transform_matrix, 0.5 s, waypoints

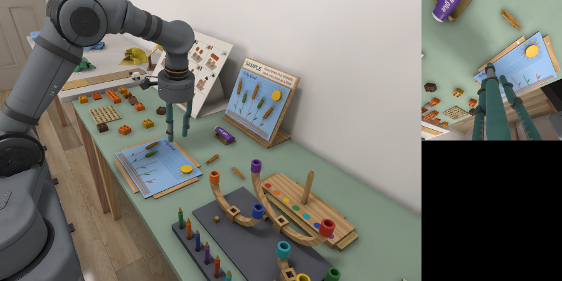R 515 237 807, -1 15 -99, 6 -99 -15, 42. Base. Camera 179 -456 1276, 47 69 -55, 83 -56 1
matrix: 0.998 0.064 -0.007 0.515 0.065 -0.987 0.150 0.237 0.003 -0.150 -0.989 0.807; gripper: 0.042
base: 0.000 0.000 0.000

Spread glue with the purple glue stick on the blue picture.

matrix: 1.000 0.010 0.000 0.688 0.008 -0.849 0.528 0.213 0.006 -0.528 -0.849 0.801
